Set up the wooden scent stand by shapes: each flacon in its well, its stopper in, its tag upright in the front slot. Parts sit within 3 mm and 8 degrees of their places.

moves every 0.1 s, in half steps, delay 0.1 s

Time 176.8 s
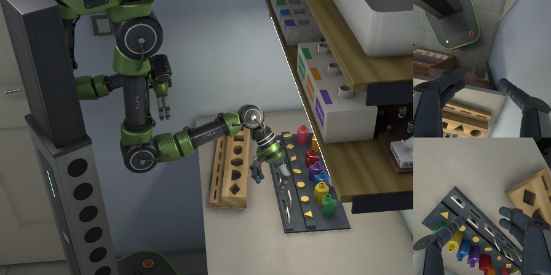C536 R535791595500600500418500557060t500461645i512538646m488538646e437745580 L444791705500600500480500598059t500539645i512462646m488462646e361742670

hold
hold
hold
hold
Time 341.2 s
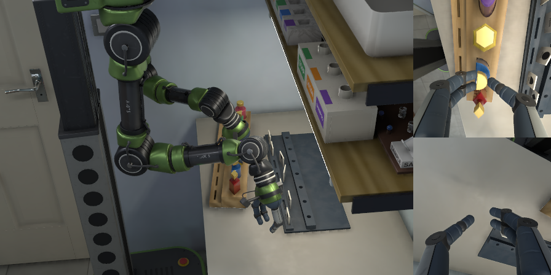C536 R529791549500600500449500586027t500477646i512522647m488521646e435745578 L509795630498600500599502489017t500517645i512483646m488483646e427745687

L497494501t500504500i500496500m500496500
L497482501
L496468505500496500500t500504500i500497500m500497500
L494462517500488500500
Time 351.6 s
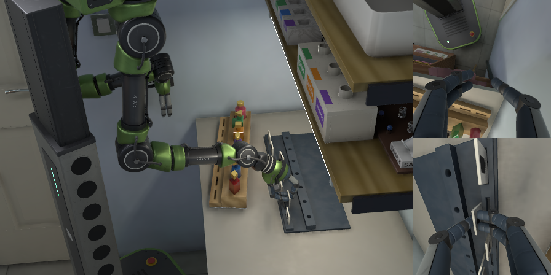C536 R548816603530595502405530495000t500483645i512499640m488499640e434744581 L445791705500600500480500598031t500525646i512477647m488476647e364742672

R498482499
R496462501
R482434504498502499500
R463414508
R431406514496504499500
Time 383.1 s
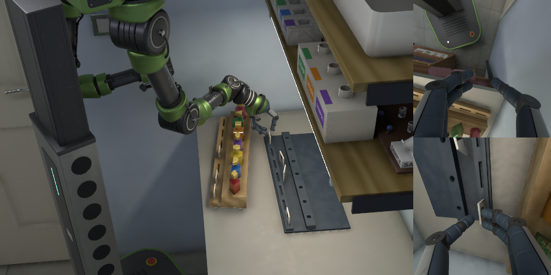C536 R539810690531595502405531496011t500478645i512507646m488506645e466739615 L445791705500600500480500598031t500525646i512477647m488476647e364742672

R497534497
R499522497
hold
hold
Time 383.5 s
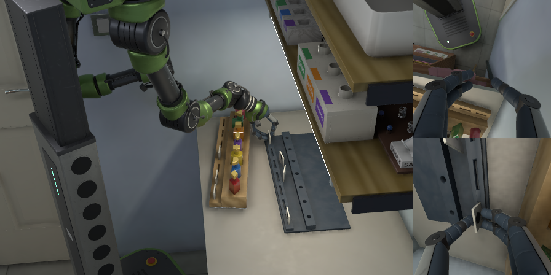C536 R539815689530595501405530495011t500478645i512507646m488506645e467738616 L445791705500600500480500598031t500525646i512477647m488476647e364742672

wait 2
Rt500507500i500494496m500493496
hold
Ri500494497
Ri500495497m500496497
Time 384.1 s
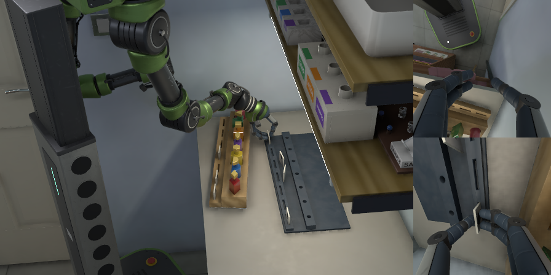C536 R539816689530595502405530495003t500482646i512503643m488502642e467738616 L445791705500600500480500598031t500525646i512477647m488476647e364742672

Rt500503499i500494496m500494496
Rt500504499i500493496m500493495
Rt500506499i500492495m500492495
Rt500508498i500492495m500492495
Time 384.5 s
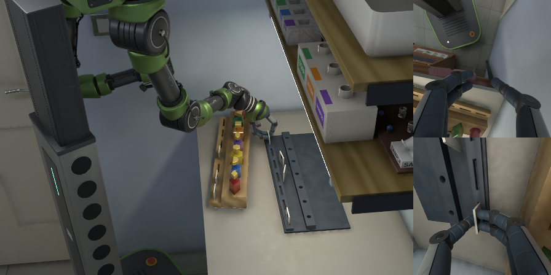C536 R539816689530595502405530495000t500483646i512500641m488499640e467738616 L445791705500600500480500598031t500525646i512477647m488476647e364742672

Rt500509498m500492495
Rt500511496i500493495
hold
hold
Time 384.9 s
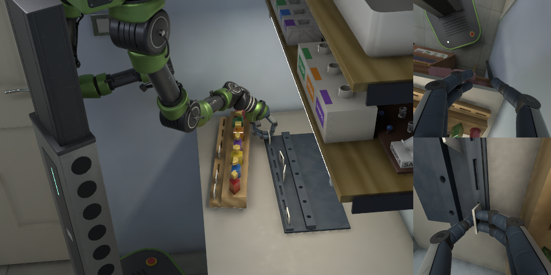C536 R539816689530595502405530495000t500483646i512498640m488498639e467738616 L445791705500600500480500598031t500525646i512477647m488476647e364742672

R498482499
R496464499t500502499i500497497m500498497
R493434495498502499500t500503498m500497497
R489414490t500505498m500496497
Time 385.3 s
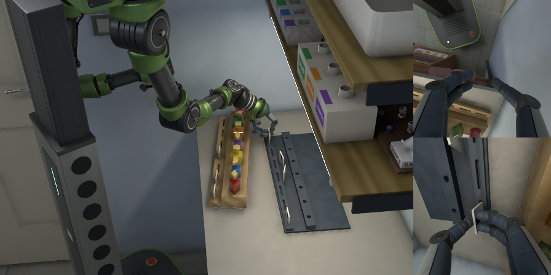C536 R539812690530595502405530495000t500482646i512498639m488498639e466738616 L445791705500600500480500598031t500525646i512477647m488476647e364742672

R478400479496504499500t500508497i500495496m500494496
R463398468t500510497i500493496m500493496
R441410451496504499500t500511497i500492495
R425422437496506501500
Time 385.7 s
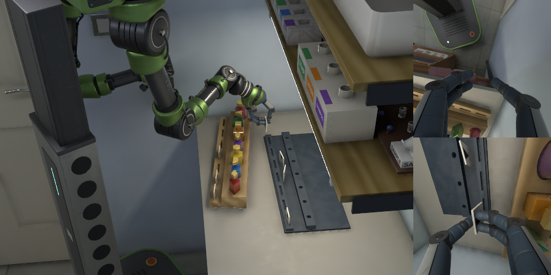C536 R535796686531595500405531496000t500482646i512498638m488498638e463741610 L445791705500600500480500598031t500525646i512477647m488476647e364742672

R410442425494506500500
R402456418494506500500
R397466414492506499500
R397470414492506499500
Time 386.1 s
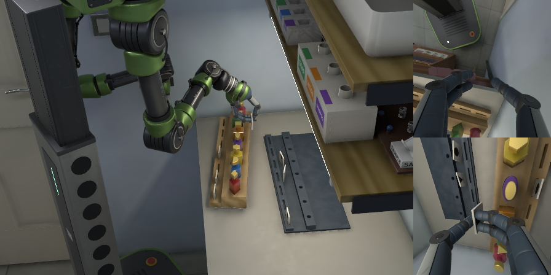C536 R520786674531595496405531498000t500482646i512498638m488498638e455744598 L445791705500600500480500598031t500525646i512477647m488476647e364742672

R397474414492506499500
R399480415494506500500
R406496419494506500500
R414516427494506500500
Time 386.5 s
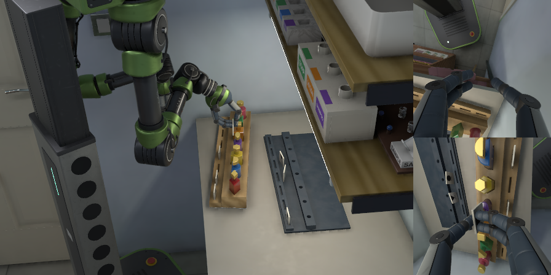C536 R503782660532594491405532500000t500482646i512498638m488498638e449745584 L445791705500600500480500598031t500525646i512477647m488476647e364742672

R430544441494506500500
R448570456496506501500
R467592473496506501500
R482604485
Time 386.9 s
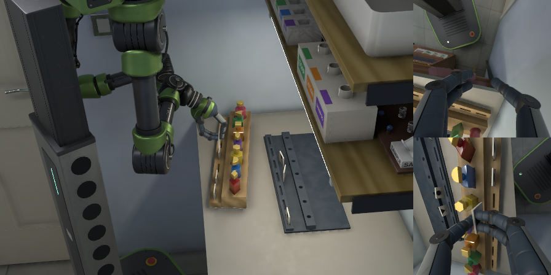C536 R492789650532594488405533502000t500482646i512498638m488498638e448745573 L445791705500600500480500598031t500525646i512477647m488476647e364742672

R491598495497504501500
R496584499497502501500
R498560499
R499542497
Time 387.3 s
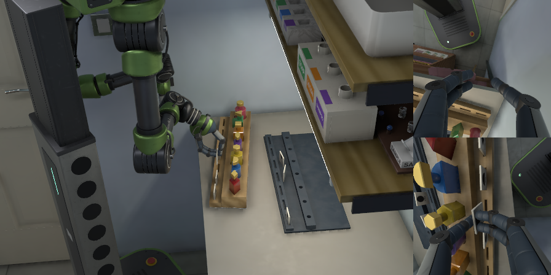C536 R490805649532594485405532503000t500482646i512498638m488498638e449745573 L445791705500600500480500598031t500525646i512477647m488476647e364742672

R498522499
hold
hold
hold
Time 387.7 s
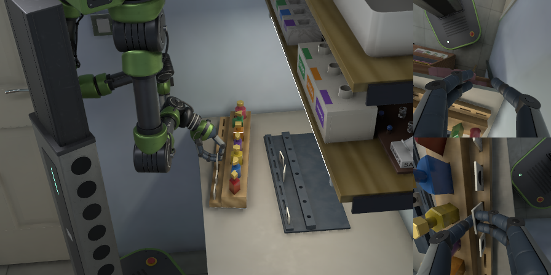C536 R490809649531594485405532503000t500482646i512498638m488498638e449745575 L445791705500600500480500598031t500525646i512477647m488476647e364742672

hold
R501502498501502498500
R501506498499502496500
R501510498
R500510500
R501508503
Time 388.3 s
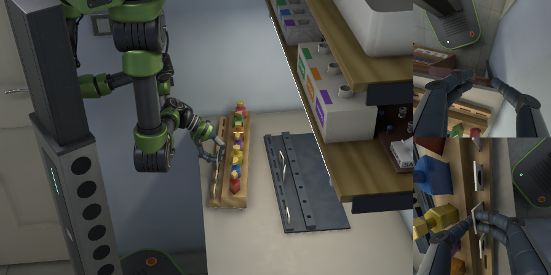C536 R491810649533593484406534504000t500482646i512498638m488498638e449745575 L445791705500600500480500598031t500525646i512477647m488476647e364742672

R501508504503500499500
R499508502507500498500
R499508497513500498500
R498510493518500498500
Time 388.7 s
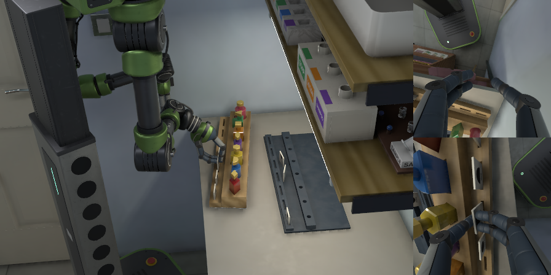C536 R491812650533593485406534504000t500482646i512498638m488498638e449745576 L445791705500600500480500598031t500525646i512477647m488476647e364742672

R497510490520500499500
R499512491515500499500
R498512493
hold
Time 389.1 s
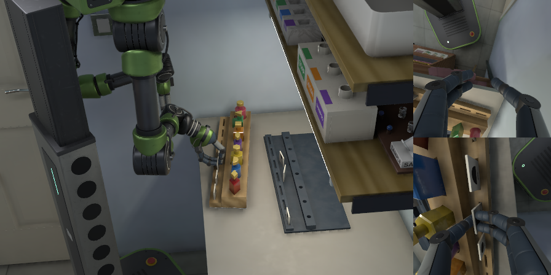C536 R491814649534594495406534508000t500482646i512498638m488498638e448744571 L445791705500600500480500598031t500525646i512477647m488476647e364742672

hold
R500502500
hold
hold
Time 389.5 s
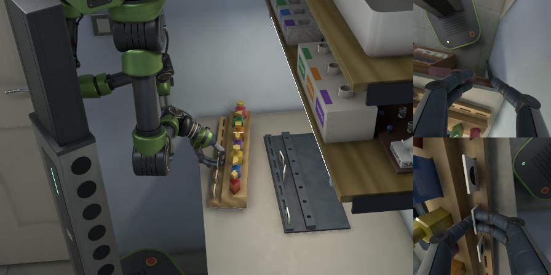C536 R491815649534594496406534508000t500482646i512497638m488497638e448744570 L445791705500600500480500598031t500525646i512477647m488476647e364742672

Rt500504499i500497499m500497499
Rt500494499i500505503m500505503
Rt500496498i500508504m500508504
Rt500496498i500509504m500509504
Rt500495499i500506503m500505503
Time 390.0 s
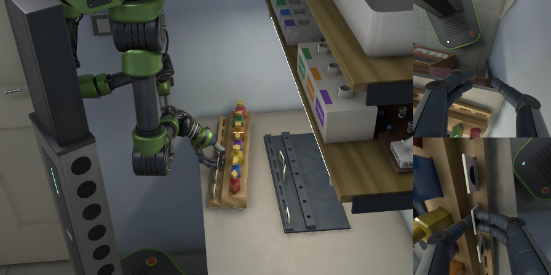C536 R491815649534594496406534508005t500479645i512501640m488501640e448744570 L445791705500600500480500598031t500525646i512477647m488476647e364742672

Rt500498501i500501502m500501502
Rt500500501
Rt500502501i500499501m500499501
Ri500500501m500500501
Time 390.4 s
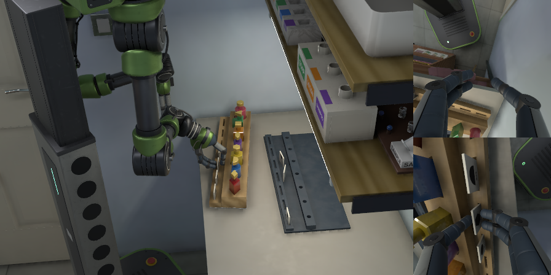C536 R491815649534594496406534508013t500476645i512505643m488505643e448744570 L445791705500600500480500598031t500525646i512477647m488476647e364742672

Ri500501502m500501502
hold
hold
hold
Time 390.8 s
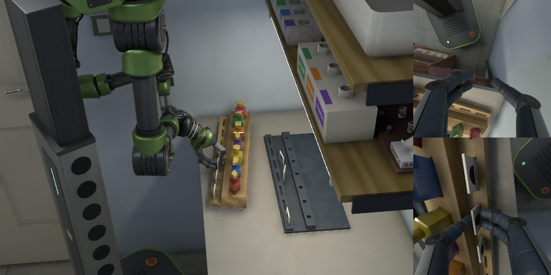C536 R491815649534594496406534508012t500477646i512506646m488506645e448744570 L445791705500600500480500598031t500525646i512477647m488476647e364742672

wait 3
R498494499
R499488497
R499476497
R501460498
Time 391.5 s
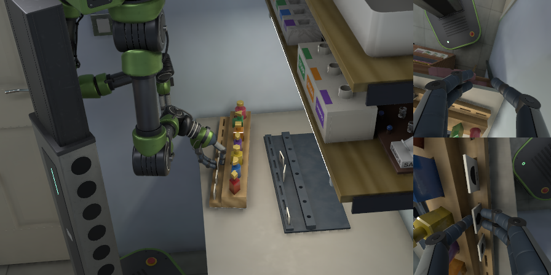C536 R491814649534594496406534508012t500477646i512506646m488506645e448744570 L445791705500600500480500598031t500525646i512477647m488476647e364742672

R501434498502500501500
R505410498506498500500
R514398490508496501500
R530400481511496500500
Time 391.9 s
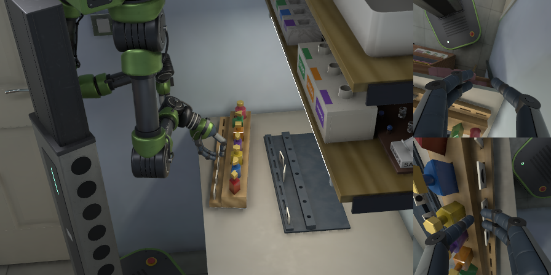C536 R491803649534594498406534508012t500477646i512506646m488506645e448744567 L445791705500600500480500598031t500525646i512477647m488476647e364742672

R551414470511494500500
R570434459511494500500
R588458451513494500500
R602478447515494499500
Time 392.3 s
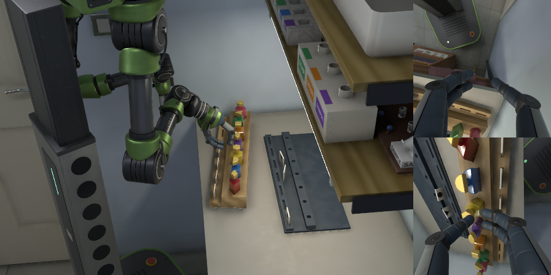C536 R500789644533594505406532507012t500477646i512506646m488506645e444742560 L445791705500600500480500598031t500525646i512477647m488476647e364742672

R613494441515494499500
R618504436517492500500
R622510433517492500500
R624514434517492500500
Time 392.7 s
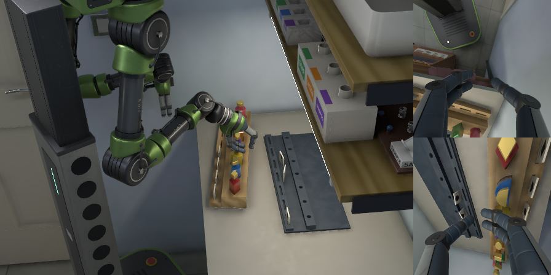C536 R519788634531594515405530506012t500477646i512506646m488506645e432740560 L445791705500600500480500598031t500525646i512477647m488476647e364742672

R616522437514494497500
R605534444512496496500
R579546456510496497500
R558554470509498499500
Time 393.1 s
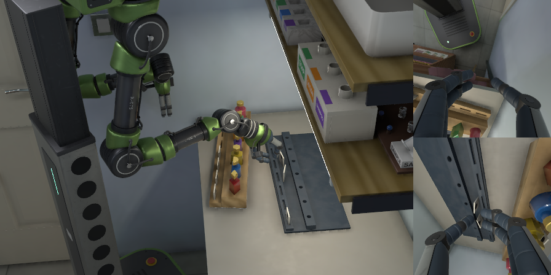C536 R537792625530592524405530505012t500477646i512506646m488506645e427742572 L445791705500600500480500598031t500525646i512477647m488476647e364742672

R532548482
R514538490
R504522495
R499510497500498500500
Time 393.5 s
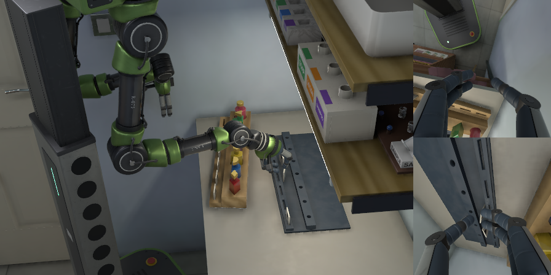C536 R543800622530592527405530505012t500477646i512506646m488506645e430743577 L445791705500600500480500598031t500525646i512477647m488476647e364742672

hold
hold
hold
hold
B498497500
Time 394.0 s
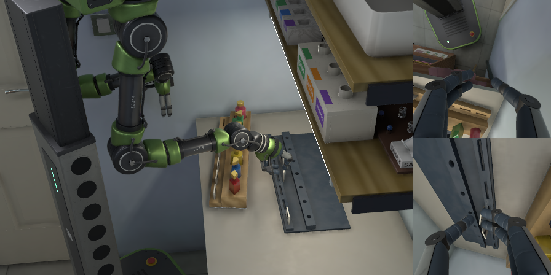C536 R543801622530592527405530504012t500477646i512506646m488506645e430743577 L445791705500600500480500598031t500525646i512477647m488476647e364742672

B493487500
B485474500
B477461500
B472453499
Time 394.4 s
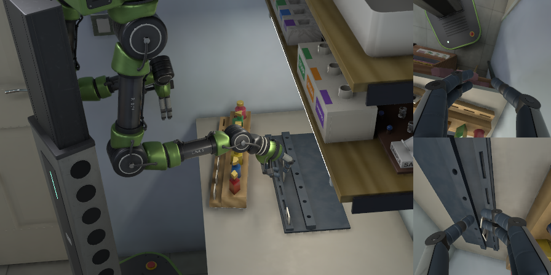C536 R543801615530592527405530504012t500477646i512506646m488506645e430743572 L445791699500600499480501598031t500525646i512477647m488476647e364742667

B470449499
B471451500
B475457500
B481467500
